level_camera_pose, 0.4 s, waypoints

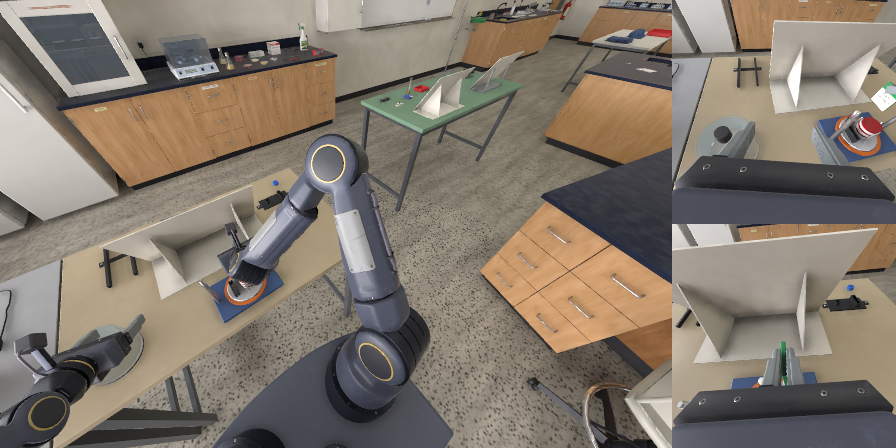R -311 577 413, -51 55 66, 79 0 61, 7. L -502 544 159, -32 57 76, 92 0 39, 81. Base. Head -37 49. Camera 743, 0 75 66, 100 0 0
R422644353449555566579500561007 L375636290468557576592500539081 B500500500 E500500

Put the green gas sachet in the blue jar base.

R414650334448555566578500562000 L374636290
